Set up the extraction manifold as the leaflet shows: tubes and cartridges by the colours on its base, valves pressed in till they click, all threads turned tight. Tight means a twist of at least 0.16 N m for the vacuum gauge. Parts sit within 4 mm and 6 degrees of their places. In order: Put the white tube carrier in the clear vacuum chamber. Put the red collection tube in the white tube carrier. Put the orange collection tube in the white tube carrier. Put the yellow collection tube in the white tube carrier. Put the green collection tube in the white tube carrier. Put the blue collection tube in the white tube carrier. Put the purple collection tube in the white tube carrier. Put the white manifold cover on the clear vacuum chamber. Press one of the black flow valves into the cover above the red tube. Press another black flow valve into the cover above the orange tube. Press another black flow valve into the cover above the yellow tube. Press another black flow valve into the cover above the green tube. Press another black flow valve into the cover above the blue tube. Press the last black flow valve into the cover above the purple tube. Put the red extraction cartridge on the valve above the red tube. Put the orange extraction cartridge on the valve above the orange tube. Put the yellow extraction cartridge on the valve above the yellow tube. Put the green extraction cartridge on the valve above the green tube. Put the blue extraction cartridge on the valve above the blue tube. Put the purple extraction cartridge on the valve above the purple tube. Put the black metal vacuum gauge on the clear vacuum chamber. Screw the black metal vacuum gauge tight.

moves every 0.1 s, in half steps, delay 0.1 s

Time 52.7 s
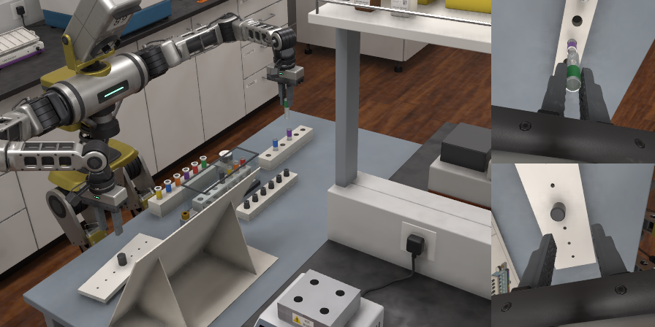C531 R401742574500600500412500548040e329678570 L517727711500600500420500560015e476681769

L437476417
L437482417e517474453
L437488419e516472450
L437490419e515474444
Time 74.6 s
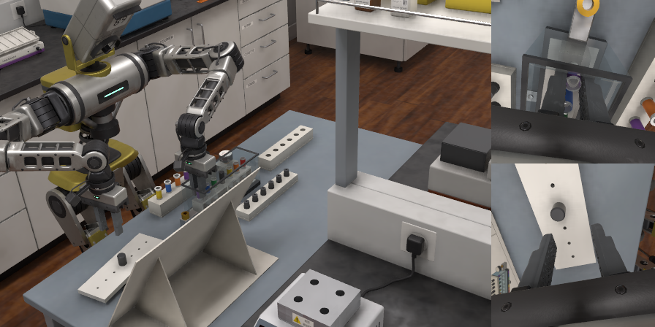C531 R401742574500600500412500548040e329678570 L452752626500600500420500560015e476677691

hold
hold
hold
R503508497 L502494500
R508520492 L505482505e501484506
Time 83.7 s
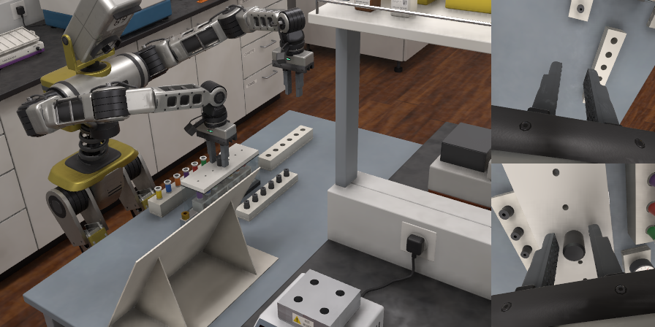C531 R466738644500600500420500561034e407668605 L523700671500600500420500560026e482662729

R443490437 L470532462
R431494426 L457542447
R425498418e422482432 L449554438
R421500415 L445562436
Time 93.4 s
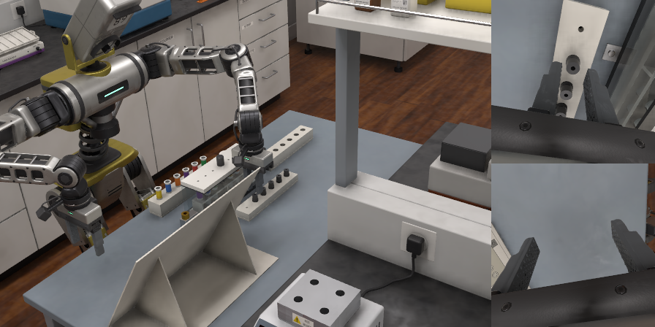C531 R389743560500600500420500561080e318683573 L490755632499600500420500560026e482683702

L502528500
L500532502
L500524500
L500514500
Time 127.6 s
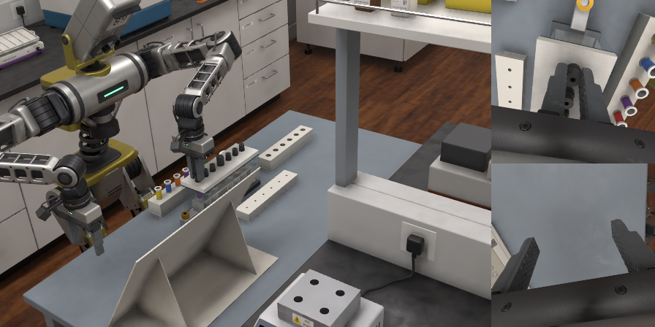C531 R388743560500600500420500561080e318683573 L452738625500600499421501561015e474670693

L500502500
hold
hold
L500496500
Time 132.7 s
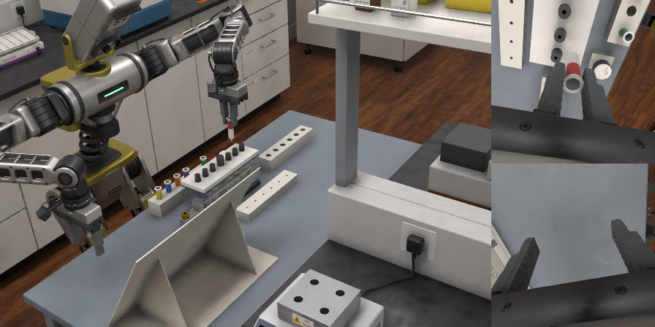C531 R389743560500600500420500561080e318683573 L479717665499600500420500560020e482664737

L517508498
L504510501500500500500
hold
L500502500
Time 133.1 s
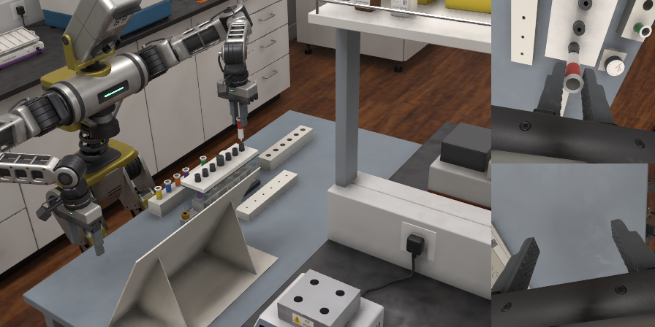C531 R389743560500600500420500561080e318683573 L482719665500600500420500560020e483665737

hold
hold
L498502500
L499504498
L499508498
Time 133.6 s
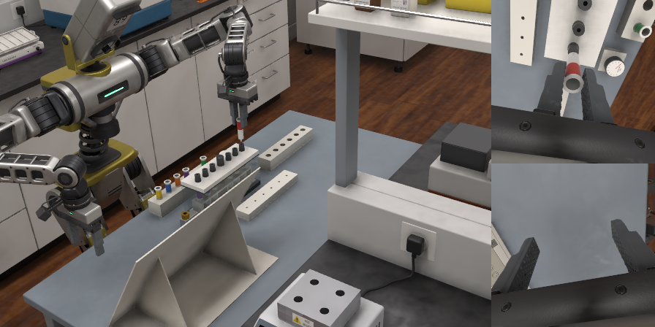C531 R389743560500600500420500561080e318683573 L482719665500600500420500560020e483665737

L500512500
L500516500
L500518500
L500518500
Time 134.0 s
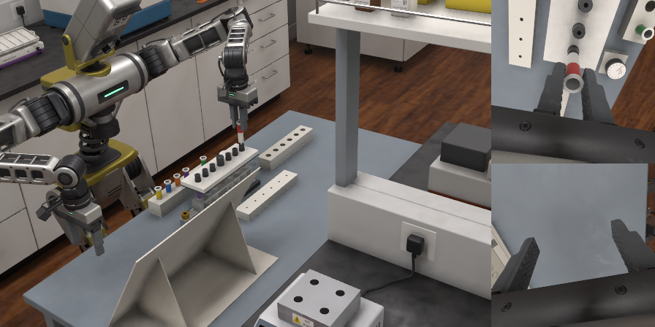C531 R389743560500600500420500561080e318683573 L482722665500600500420500560020e483666737

L500514500
L500508500
hold
hold
L500500500
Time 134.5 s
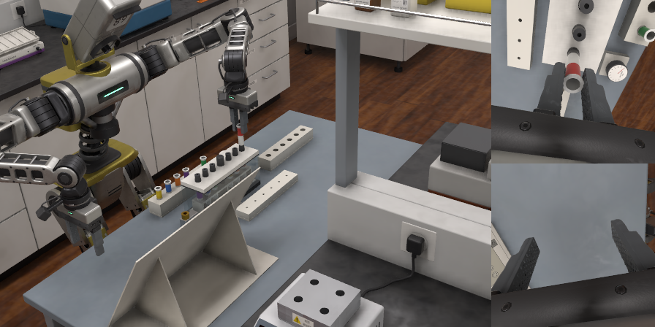C531 R389743560500600500420500561080e318683573 L482724665500600500420500560020e484667737

hold
hold
hold
L500500500500500500510
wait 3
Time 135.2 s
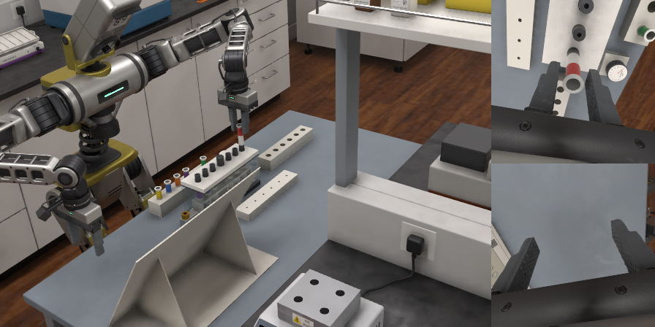C531 R389743560500600500420500561080e318683573 L482724665500600500420500560030e484667737

L500498500
L500490500
L500478498
L500468498
L494464499
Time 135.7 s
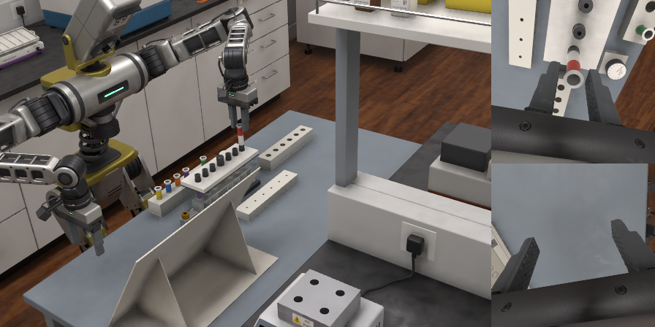C531 R389743560500600500420500561080e318683573 L482721665500600500420500560030e483666737

L477468494
L454478487
R500500500 L429496479
L415514476
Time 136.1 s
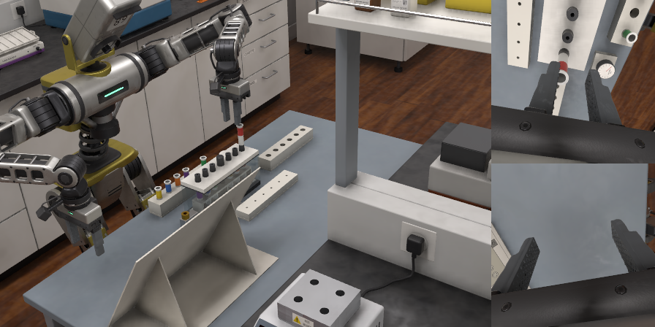C531 R389743560500600500420500561080e318683573 L475715663500600500420500560030e482663735

L409536474e496488456
L408554474e496494446
L409564474e494500437
L409566474
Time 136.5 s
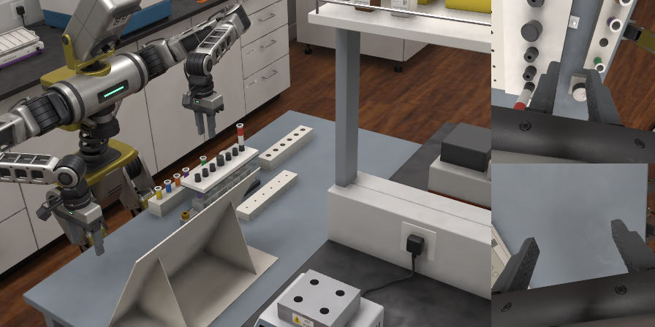C531 R389743560500600500420500561080e318683573 L454725656500600500420500560030e481661722

L409566474
L415566476
L435564480
L456558487
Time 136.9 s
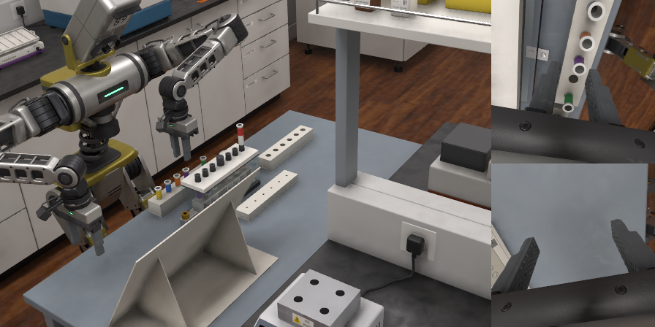C531 R389743560500600500420500561080e318683573 L437738652500600500420500560030e479663709

L479546495
L494530499
L502514500
hold
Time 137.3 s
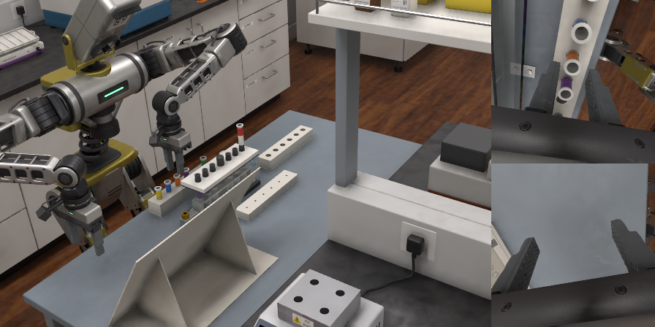C531 R389743560500600500420500561080e318683573 L434746651500600500420500560030e478667702

hold
L500516500
L500534500
L500540500
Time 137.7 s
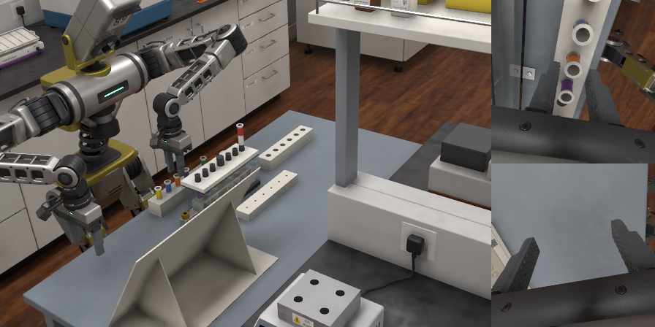C531 R389743560500600500420500561080e318683573 L434749651500600500420500560030e478668702

L500532500e498510489
L500518500
L500506500
hold
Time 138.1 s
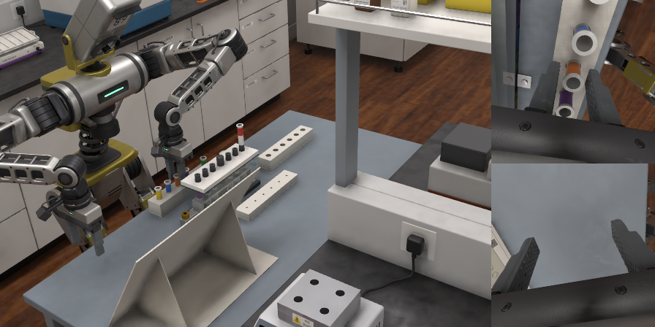C531 R389743560500600500420500561080e318683573 L434754651500600500420500560030e478670699

L500500500500500500482
hold
hold
hold
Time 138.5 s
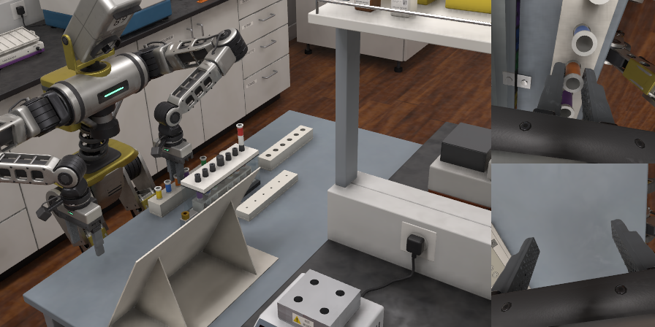C531 R389743560500600500420500561080e318683573 L434755651500600500420500560020e478671699

L500498500
L500486500
L500468500
L500446500
L504432501
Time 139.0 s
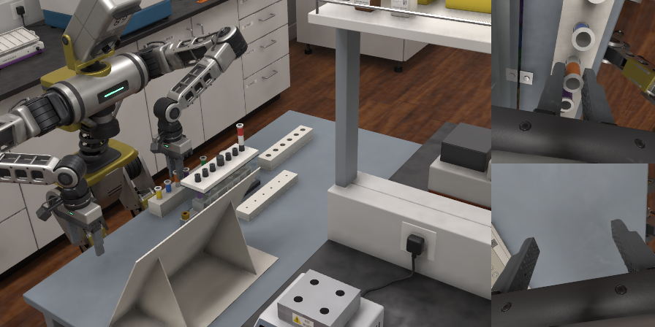C531 R389743560500600500420500561080e318683573 L434750651500600500420500560020e478669700

L518422504
L535420506
L557422510
L573430513
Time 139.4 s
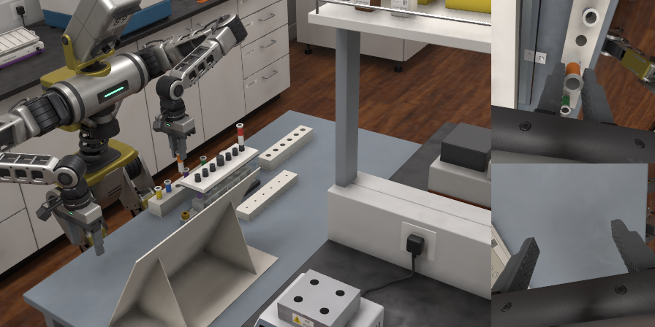C531 R389743560500600500420500561080e318683573 L439733652500600500420500560020e479662708

L581440515
L581450513e506492553
L583460514e503496546
L583468516e505502540
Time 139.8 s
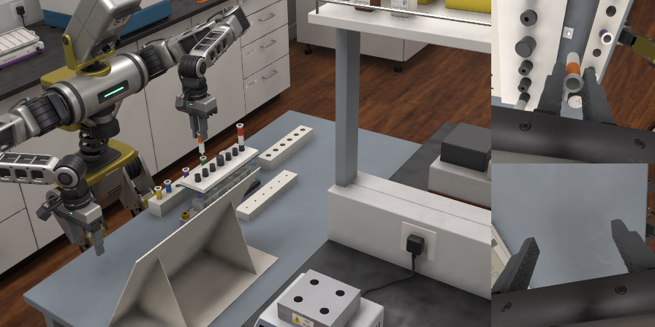C531 R389743560500600500420500561080e318683573 L456721655499600500420500560020e481660721

L583480516
L579488513
L565498511
L546504507
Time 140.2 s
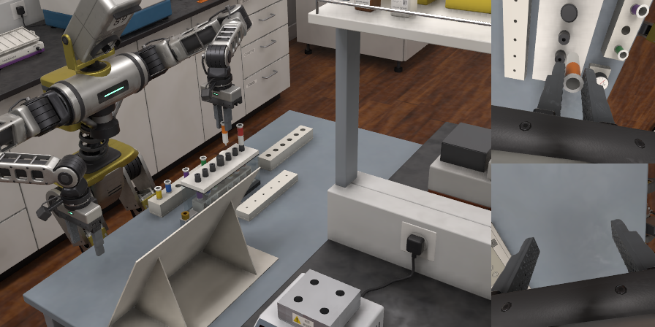C531 R389743560500600500420500561080e318683573 L474717658499600500420500560020e482663730

L524508504
L508510500
L500508500
hold
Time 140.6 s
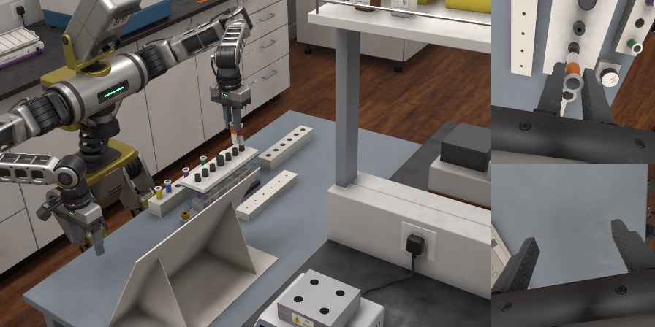C531 R389743560500600500420500561080e318683573 L478718659500600500420500560020e483664731

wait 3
L500502500
L500506500
L500510502
L500512502
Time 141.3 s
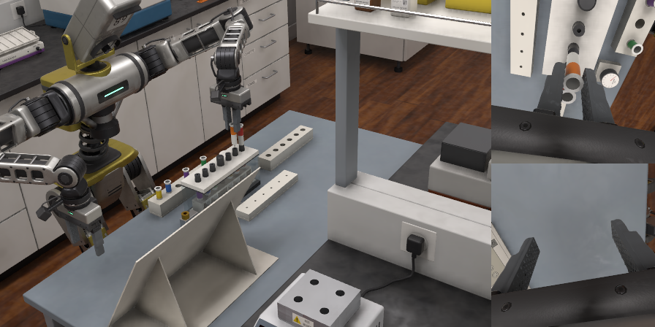C531 R389743560500600500420500561080e318683573 L478719659500600500420500560020e483664731

L500516500
L500518500
L500516500
L500514500
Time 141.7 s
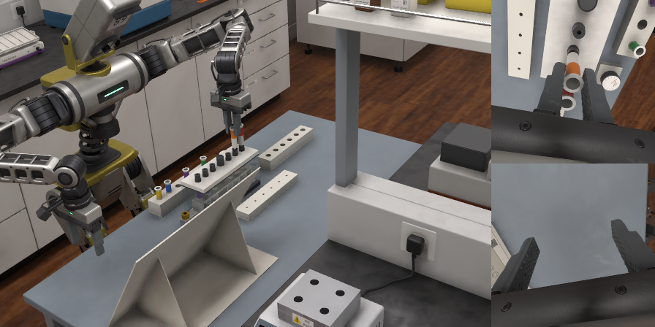C531 R389743560500600500420500561080e318683573 L477722659500600500420500560020e484665731

hold
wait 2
L500500500
hold
hold
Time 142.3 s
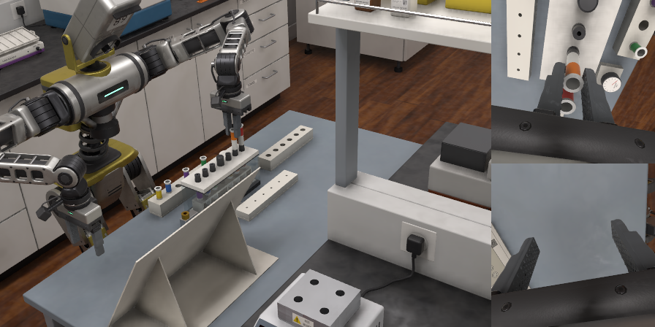C531 R389743560500600500420500561080e318683573 L477723659500600500420500560020e484666731

hold
L500500500500500500510
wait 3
L500498500
L500488500
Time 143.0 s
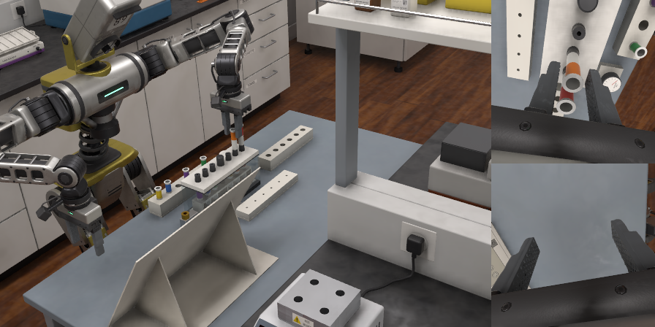C531 R389743560500600500420500561080e318683573 L477723659500600500420500560030e484666731

L500478500
L500466500
L493464496
L476470488
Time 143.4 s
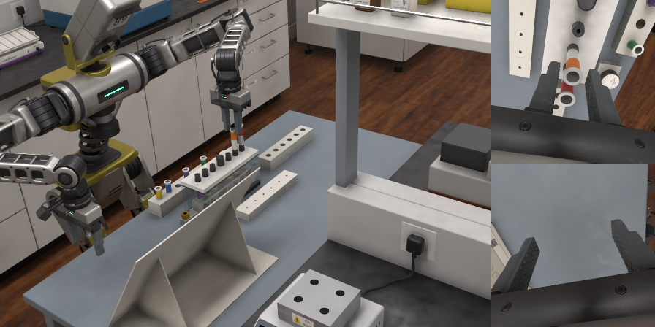C531 R389743560500600500420500561080e318683573 L477719659500600500420500560030e483664731

L455484481
L435500472
L420516466
L412530463e489488444
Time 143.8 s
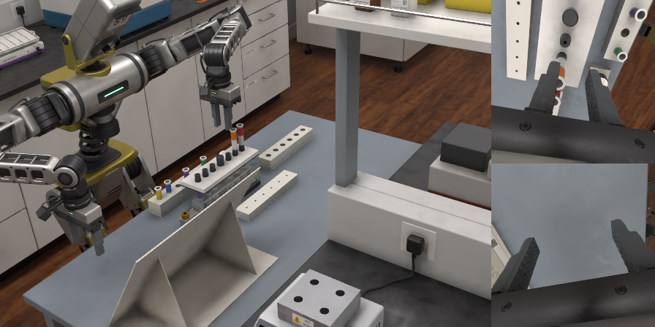C531 R389743560500600500420500561080e318683573 L466716654500600500420500560030e481661723

L412542463e486492437
L412550463e486500431
L414556463e483508426
L414560463
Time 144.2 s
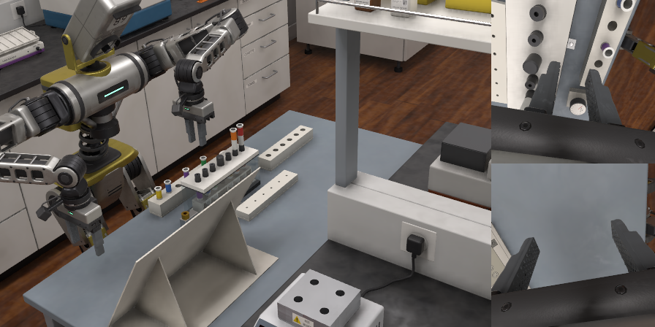C531 R389743560500600500420500561080e318683573 L448725646500600500420500560030e478660708

L414560463
L412560463
L420556466
L437550473
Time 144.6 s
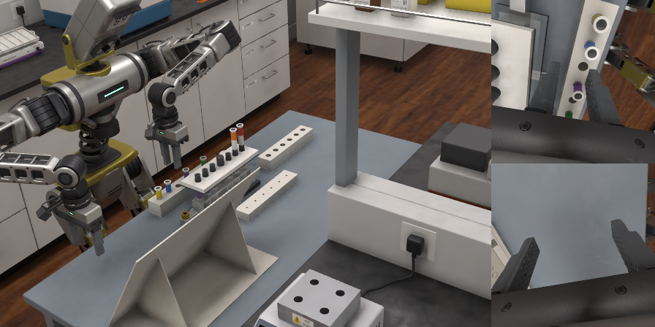C531 R389743560500600500420500561080e318683573 L431737639500600500420500560030e473663694

L459540482
L481528491
L494518499
L500508500
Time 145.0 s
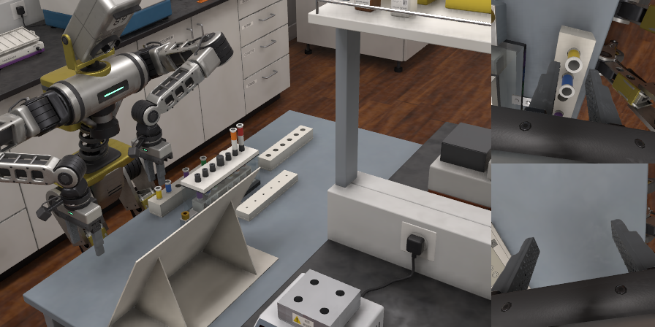C531 R389743560500600500420500561080e318683573 L421746635500600500420500560030e468668685

hold
hold
L501518502
L501536502
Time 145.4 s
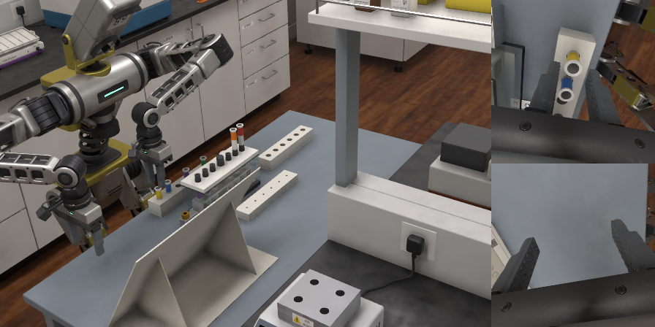C531 R389743560500600500420500561080e318683573 L421746635500600500420500560030e468668685

L500540500
L500532500
L500520500
hold
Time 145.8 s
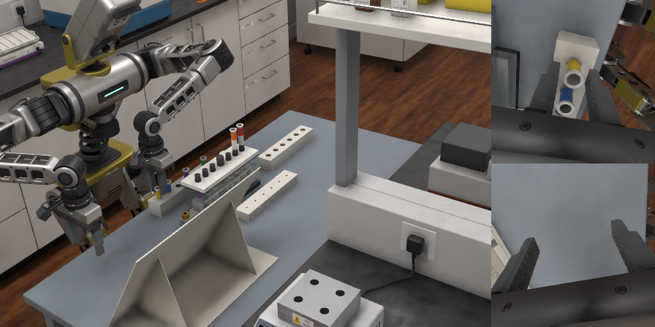C531 R389743560500600500420500561080e318683573 L422754635500600500420500560030e468673683

hold
L500498500500502500483
hold
L500500500500500500500
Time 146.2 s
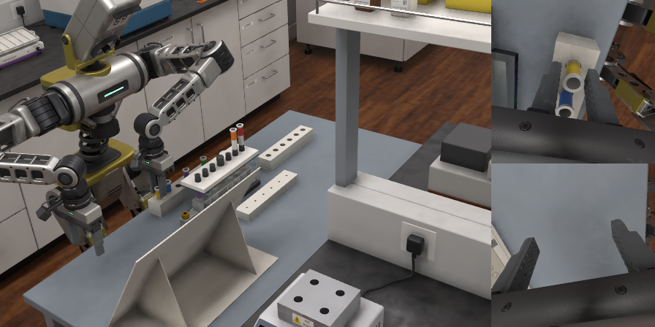C531 R389743560500600500420500561080e318683573 L422755635500600500420500561020e468673683

hold
L500498500
L500484500500500500490e497484503
L500464500
L500440500
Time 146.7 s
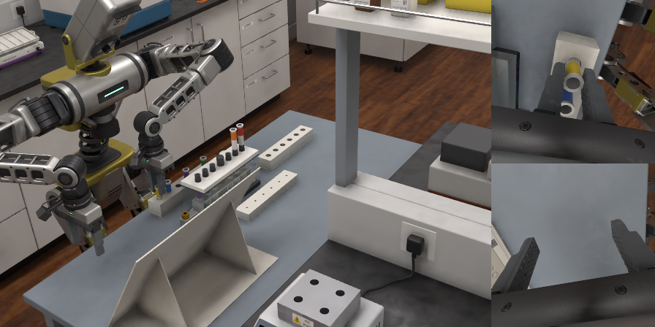C531 R389743560500600500420500561080e318683573 L422752635500600500420500561019e468671683

L504420501
L521412507
L540416514
L567428522
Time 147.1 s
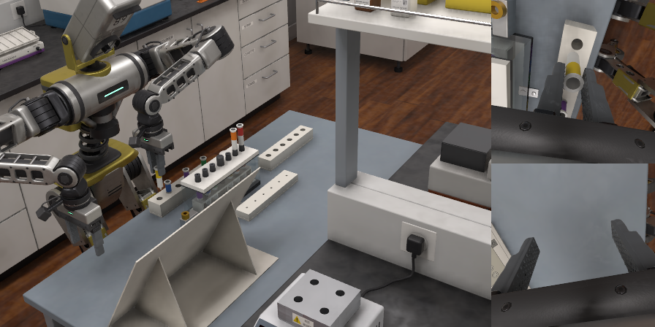C531 R389743560500600500420500561080e318683573 L425735636500600500420500561019e469664688

L586438529
L595444533
L595446533
L595452533
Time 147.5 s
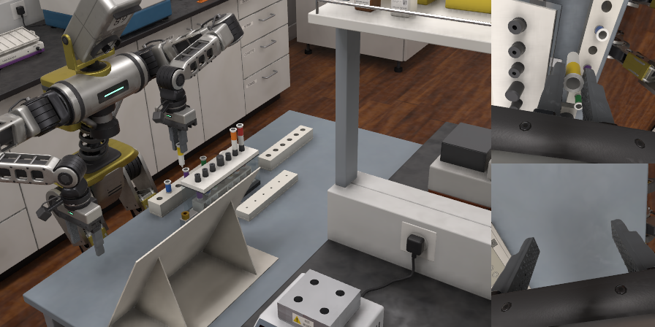C531 R389743560500600500420500561080e318683573 L443722642499600500420500561019e476660704

L595460531e516496563
L595474531e513502557
L591490532e515512551
L576506526e514516538
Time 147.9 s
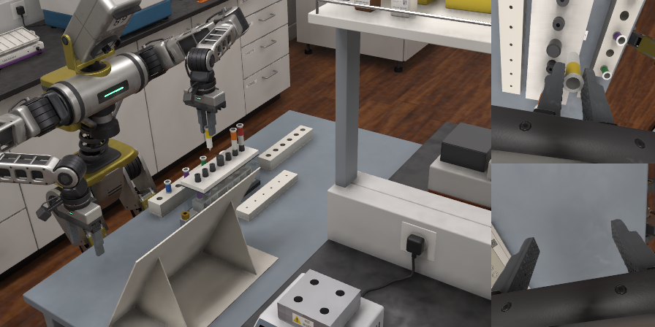C531 R389743560500600500420500561080e318683573 L463715649499600500420500561019e480660718

L555518517
L529522509
L510518502
L500510500
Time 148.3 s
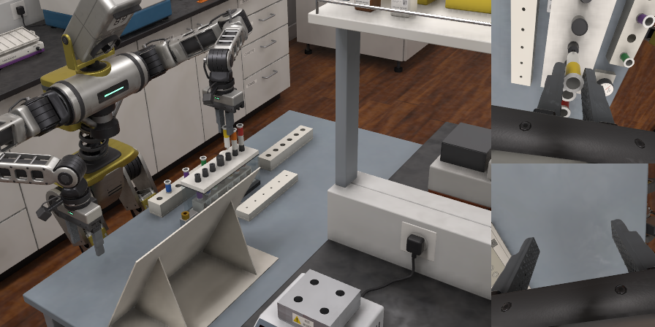C531 R389743560500600500420500561080e318683573 L473718652500600500420500561019e483663724

hold
hold
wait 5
L498502501
L498504501
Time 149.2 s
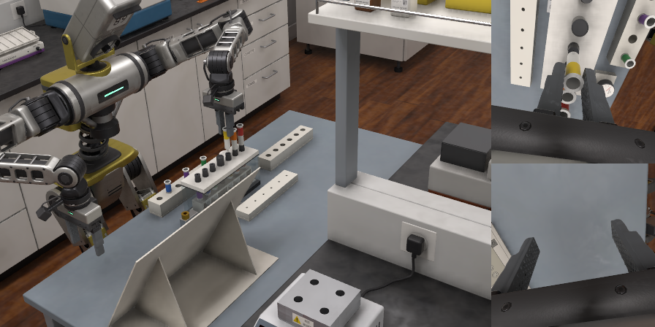C531 R389743560500600500420500561080e318683573 L473719652500600500420500561019e483664724

L500508500
L500512500
L500516500
L500518500
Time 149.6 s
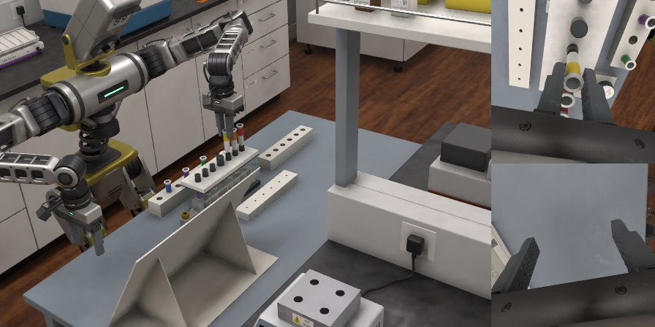C531 R389743560500600500420500561080e318683573 L473721652500600500420500561019e483664724

L500516500
L500514500
hold
hold
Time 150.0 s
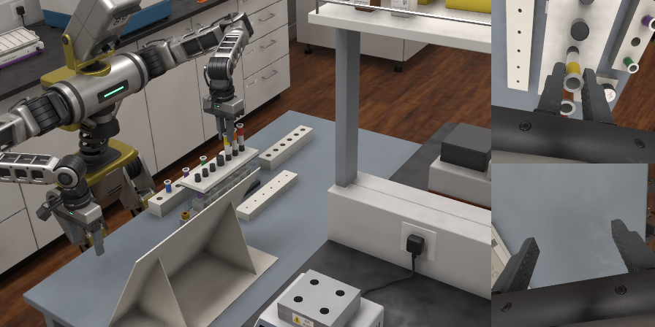C531 R389743560500600500420500561080e318683573 L473724652500600500420500560019e484666724

hold
L500500500
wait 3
L500500500500500500510
hold
hold
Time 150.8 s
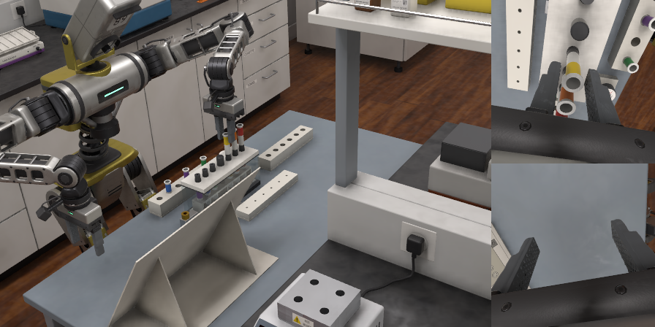C531 R389743560500600500420500561080e318683573 L473724652500600500420500560029e484666724

hold
L500498500
L500488500
L500476500
L500466500
L495462505
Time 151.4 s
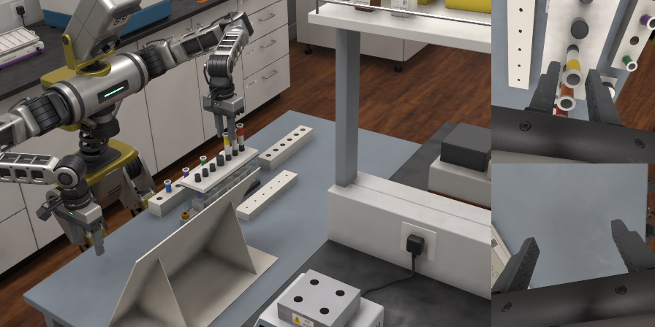C531 R389743560500600500420500561080e318683573 L473721653500600500420500560029e483665724

L484466517
L469478534
L455496551
L444518561
